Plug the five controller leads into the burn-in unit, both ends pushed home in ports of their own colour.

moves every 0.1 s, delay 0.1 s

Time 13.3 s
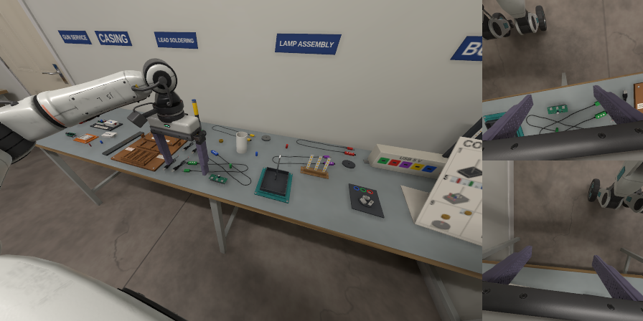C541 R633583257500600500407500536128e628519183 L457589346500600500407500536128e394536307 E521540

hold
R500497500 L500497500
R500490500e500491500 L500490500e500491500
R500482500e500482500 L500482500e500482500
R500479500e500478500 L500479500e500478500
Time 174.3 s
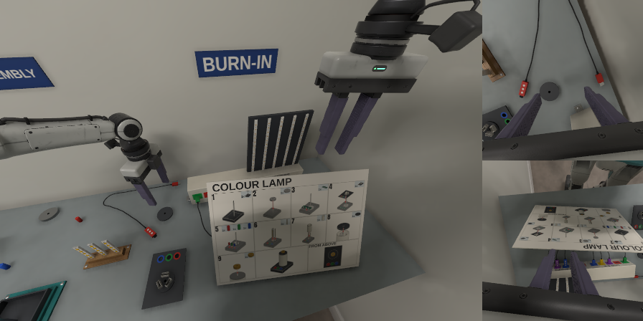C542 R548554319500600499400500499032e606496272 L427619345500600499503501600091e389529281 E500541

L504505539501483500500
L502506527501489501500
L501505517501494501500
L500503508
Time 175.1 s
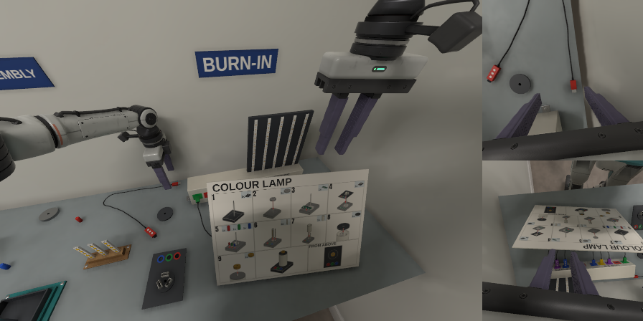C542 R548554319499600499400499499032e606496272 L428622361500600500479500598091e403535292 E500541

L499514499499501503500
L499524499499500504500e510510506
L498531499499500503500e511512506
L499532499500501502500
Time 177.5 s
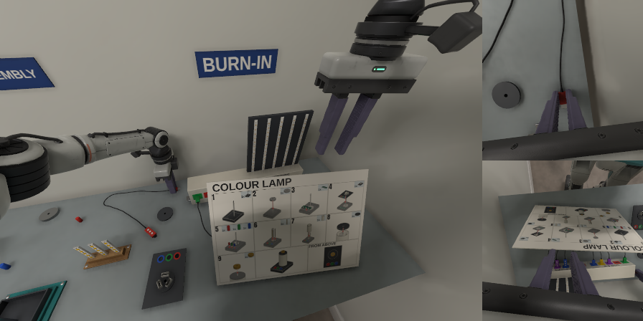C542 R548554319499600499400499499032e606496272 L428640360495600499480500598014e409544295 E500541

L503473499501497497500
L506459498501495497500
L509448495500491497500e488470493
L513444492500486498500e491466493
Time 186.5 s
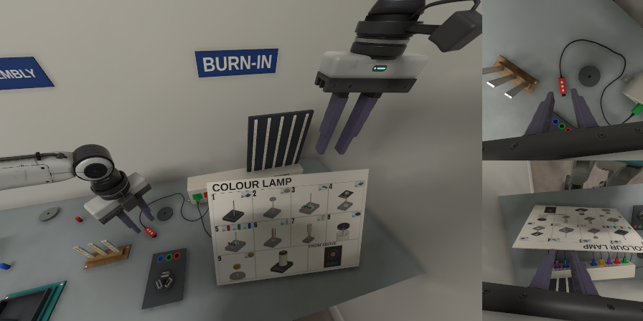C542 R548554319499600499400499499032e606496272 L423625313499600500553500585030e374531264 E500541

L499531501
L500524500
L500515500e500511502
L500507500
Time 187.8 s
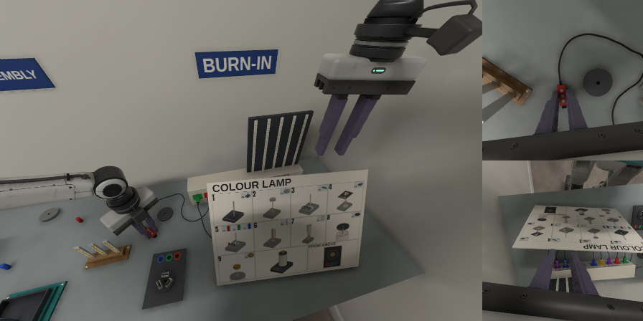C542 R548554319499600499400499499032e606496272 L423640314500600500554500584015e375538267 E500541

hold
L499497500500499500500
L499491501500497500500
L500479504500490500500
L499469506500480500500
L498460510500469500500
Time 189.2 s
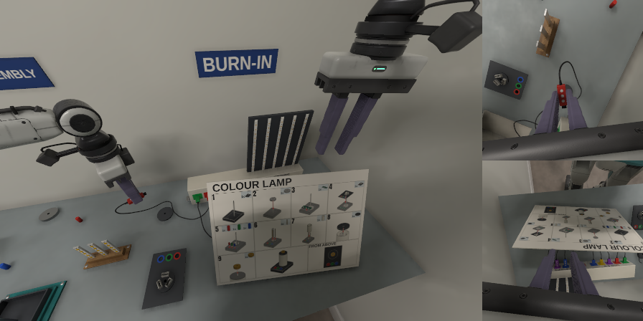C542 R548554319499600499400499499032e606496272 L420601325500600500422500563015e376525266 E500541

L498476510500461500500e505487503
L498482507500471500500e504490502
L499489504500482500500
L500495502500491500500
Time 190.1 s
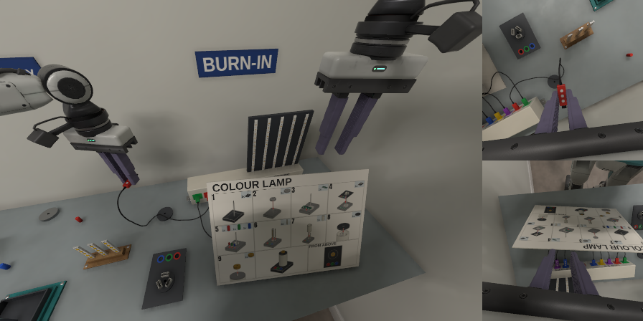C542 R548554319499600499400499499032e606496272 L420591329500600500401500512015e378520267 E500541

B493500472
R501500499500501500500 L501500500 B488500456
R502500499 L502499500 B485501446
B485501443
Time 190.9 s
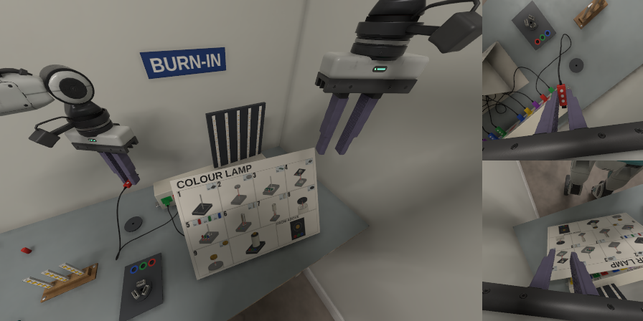C541 R549554319499600499400499500032e606496272 L420591330500600500401500512015e378520268 E500541

R498500501
hold
hold
hold
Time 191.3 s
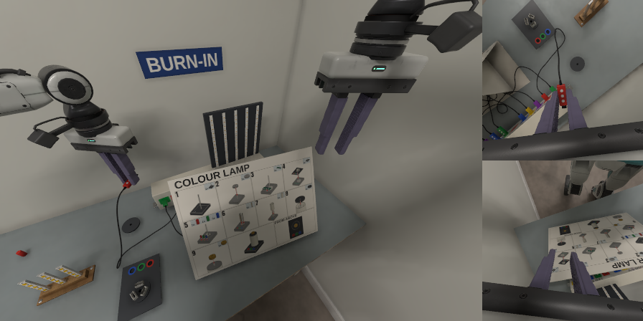C542 R548554319500600499400500500032e606496272 L420591330500600500401500512015e378521267 E500541

hold
hold
hold
hold
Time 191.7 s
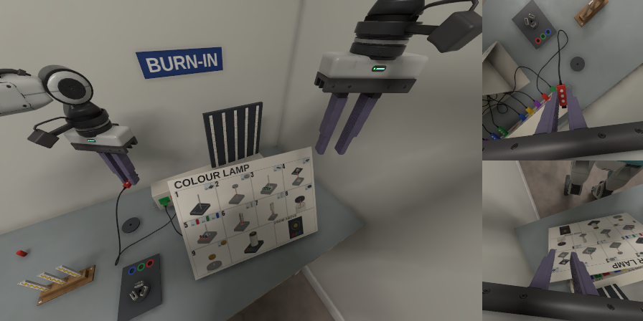C542 R548554319500600499400500500032e606496272 L420591330500600500401500512015e378521267 E500541

hold
hold
L508502503500495500500
L519503506500489500500
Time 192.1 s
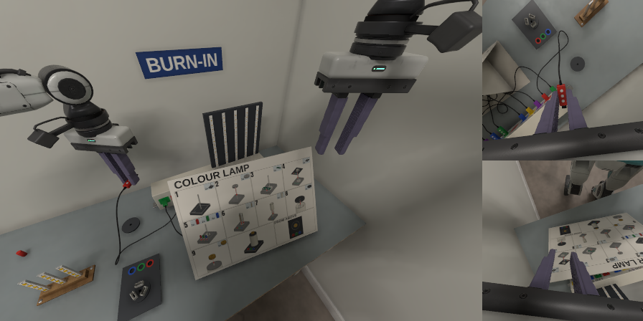C542 R548554319500600499400500500032e606496272 L420591330500600500401500511015e379520268 E500541

L534506511500482500500
L546509516500476500500
L555511521500475500500e538494536
L561512524501477500500e545496537
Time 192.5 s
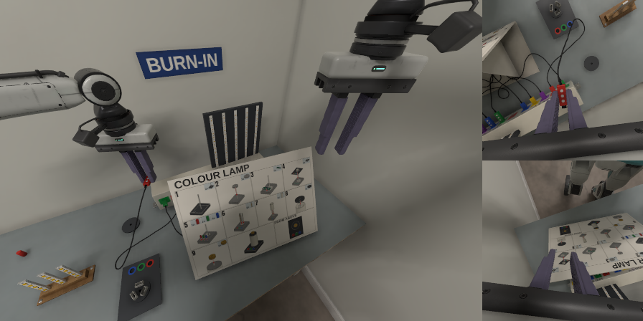C542 R548554319500600499400500500032e606496272 L433593334500600499401499486015e386519277 E500541

L562514526501483500500e551500536
L561516527501489499500
L559517527501493499500
L555520526501495499500
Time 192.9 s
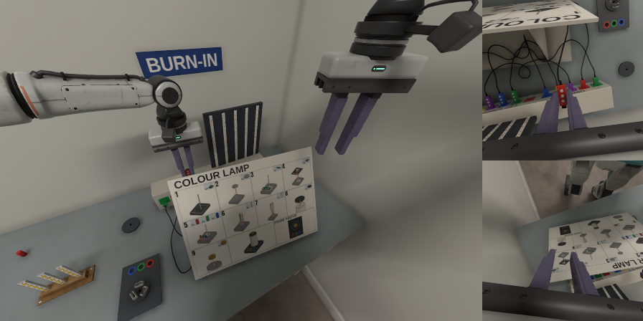C542 R548554319500600499400500500032e606496272 L463600347499600499409499459015e415521296 E500541

L546527523501496499500
L536534519
L523539513e532524508
L512541508501500500500e522521504
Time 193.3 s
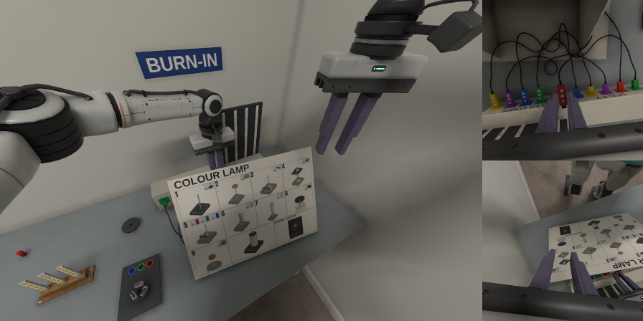C542 R548554319500600499400500500032e606496272 L482613355500600499411500455015e434532302 E500541

L504536505e511521502
L500528503501500500500e504517501
L499518501
L500509500
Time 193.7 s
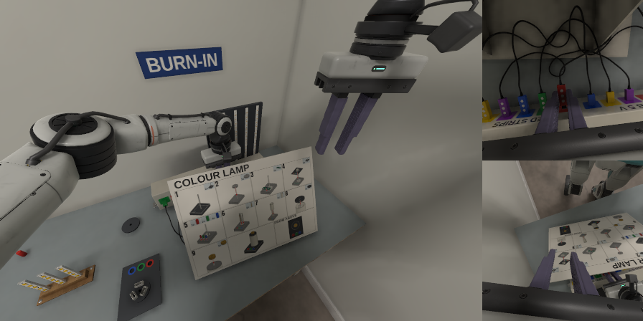C542 R548554319500600499400500500032e606496272 L484626357500600499411500454015e438538302 E500541

L500503501
hold
hold
hold
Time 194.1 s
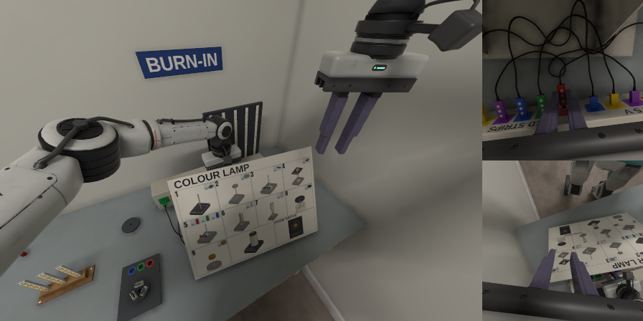C542 R548554319500600499400500500032e606496272 L484629357500600500411500455015e438540302 E500541

L498501500
L498501502
L497501504
L498500505
L497500506501500500500
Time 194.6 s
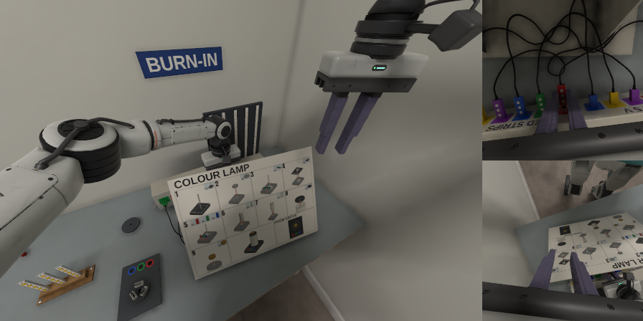C542 R548554319500600499400500500032e606496272 L483629358500600500411500455015e439541302 E500541

L497500507
L495501508502500501500
L494501510
L492500513503499501500
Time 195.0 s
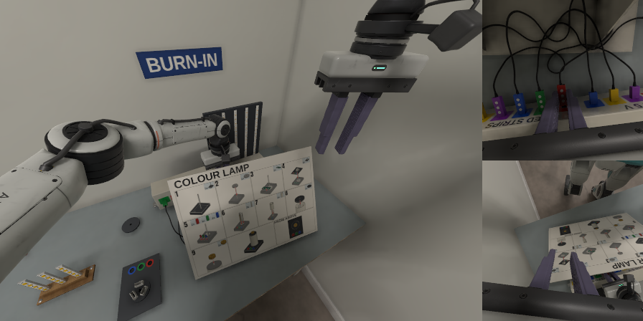C541 R548554319500600499400500500032e606496272 L483629360500600500411500455015e440541302 E500541

L491500516504499502500
hold
hold
L494500511
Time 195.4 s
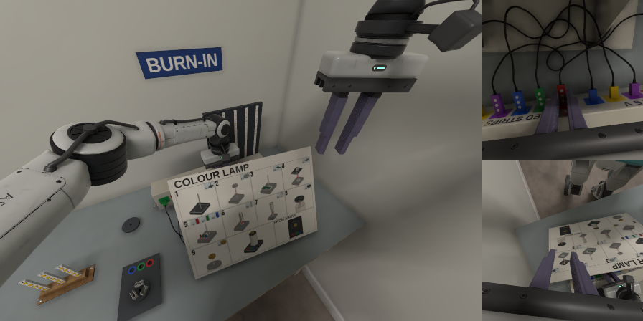C541 R548554319500600499400500500032e606496272 L482629361499600500411499455015e441542303 E500541

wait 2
L496500507503500500500
L498500503502500499500
L499500500500500500500
L500500498500500500500
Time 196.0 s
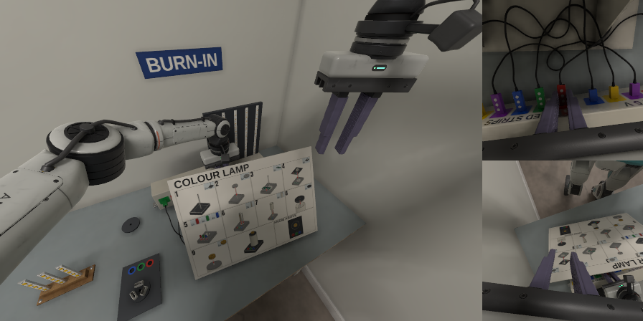C541 R548554319500600499400500500032e606496272 L482629361500600501411500455015e439541302 E500541

hold
hold
L500500498499500500516
hold
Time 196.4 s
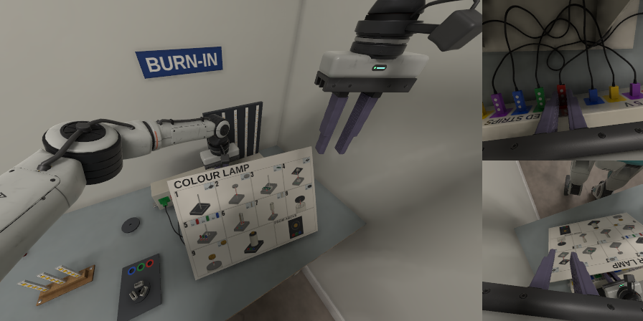C542 R548554319500600499400500500032e606496272 L482629361500600501411501455015e439541302 E500541

hold
hold
L500499500
L500494500
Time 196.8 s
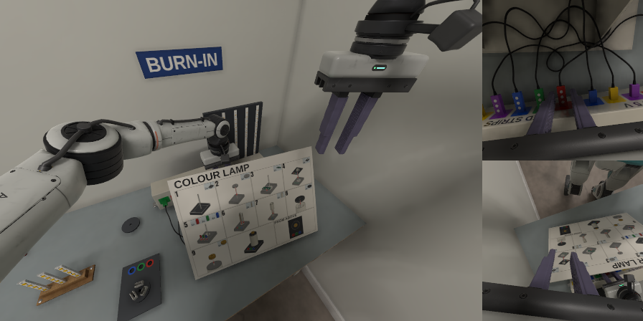C542 R548554319500600499400500500032e606496272 L482629360500600501411500455031e439541302 E500541

L500486499
L497472496499500500500e492479499
L495459492499501500500
L491447487499503500500
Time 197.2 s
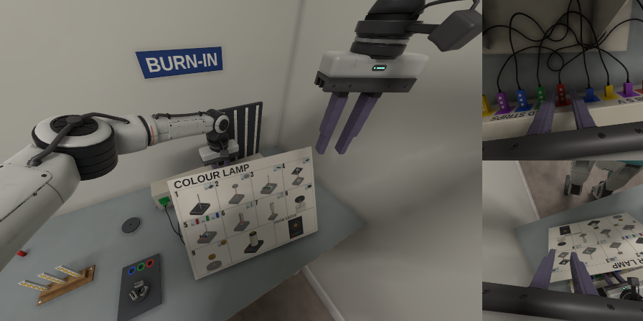C542 R548554319500600499400500500032e606496272 L481620359500600500411500455031e435533302 E500541

L487441481499505500500
L482440475499508500500e466462487
L478442469499510500500e463463482
L474444463499512500500e460467478
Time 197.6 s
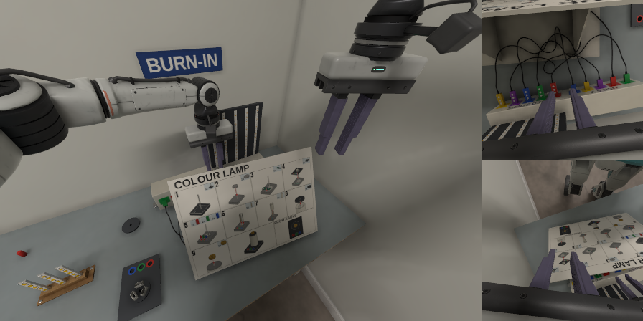C542 R548554319500600499400500500032e606496272 L475595350500600500407500464031e420517296 E500541

L472446460499514500500e459472475
L471448459499514500500e462476473
L472449460499514500500e466480472
L473453463499513501500e472484473
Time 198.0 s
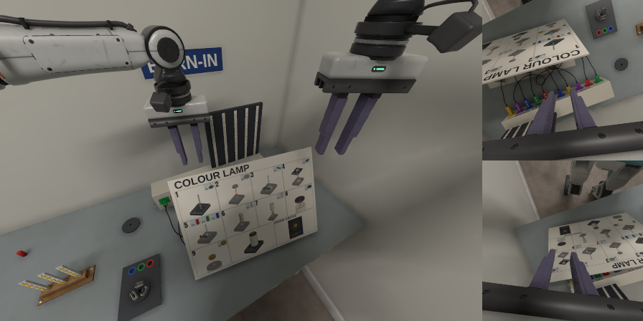C542 R548554319499600499400499500032e606496272 L465574335500600500402500480031e406508287 E500541

L476458467498512501500e478488476
L483469475498509500500
L489481484499506500500
L495491493
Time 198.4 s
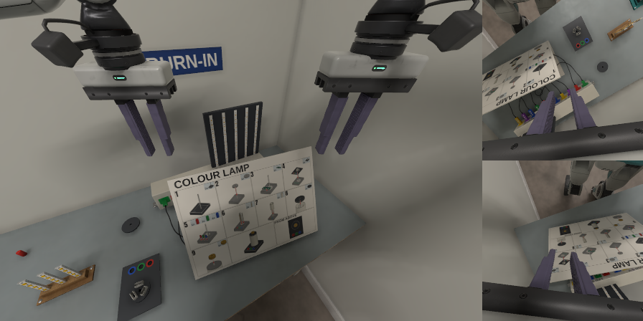C542 R548554319500600499400500500032e606496272 L454555320500600500400500498031e395502276 E500541

L499497498
hold
hold
hold
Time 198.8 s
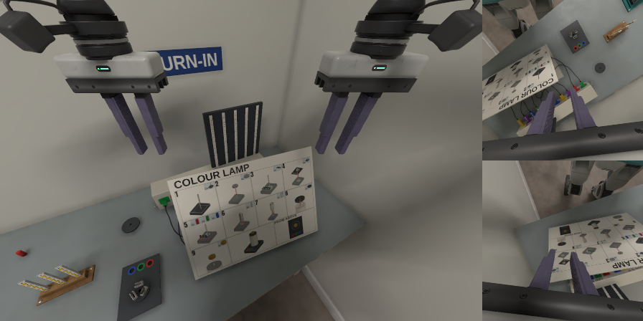C542 R548554319500600499400500500032e606496272 L453554319500600500400500500031e394502275 E500541

hold
L500500501
hold
hold
hold
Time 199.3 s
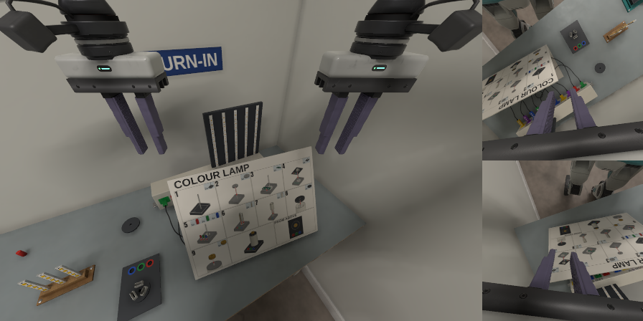C542 R548554319500600499400500500032e606496272 L453554319500600500400500500031e395502275 E500541

hold
hold
hold
hold
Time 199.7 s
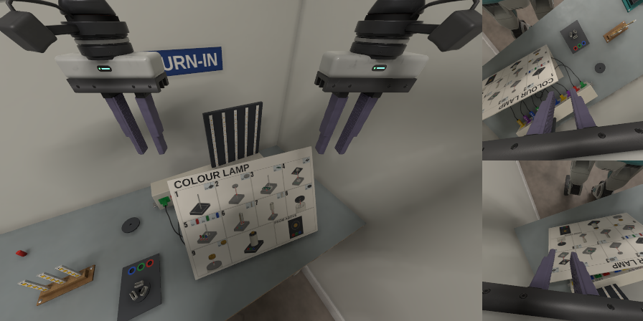C542 R548554319500600499400500500032e606496272 L453554319500600500400500500031e395502275 E500541

hold
hold
hold
hold
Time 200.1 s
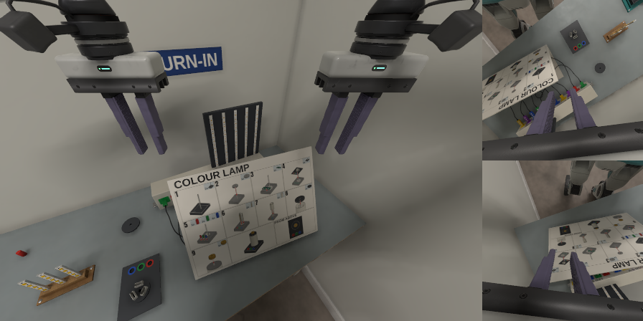C542 R548554319500600499400500500032e606496272 L453554319500600500400500500031e395502275 E500541

done
